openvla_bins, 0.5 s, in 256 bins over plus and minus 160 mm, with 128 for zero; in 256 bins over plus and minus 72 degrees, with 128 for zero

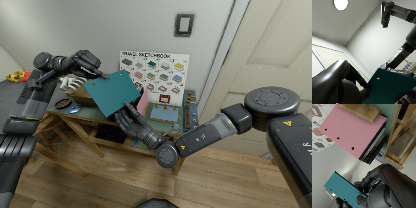R -113 6 390, -51 -84 -18, -59 19 78, 13, tips 15 33 125, 21 61 125, 4 60 126, -13 61 122, -28 63 109. L -184 -93 360, 85 43 29, -47 41 78, 0, tips 16 -40 124, 16 -52 125, 6 -45 63, -10 -43 56, -22 -42 51. Base. Head 4 33. Camera 1260, -1 -73 -68

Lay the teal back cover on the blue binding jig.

127 127 128 128 128 128 5 128 134 128 128 125 129 128 123 128 128 124 128 128 124 128 128 128 128 128 128 128 0 128 128 128 128 128 128 128 128 128 128 128 128 128 128 128 128 128 128 128 128
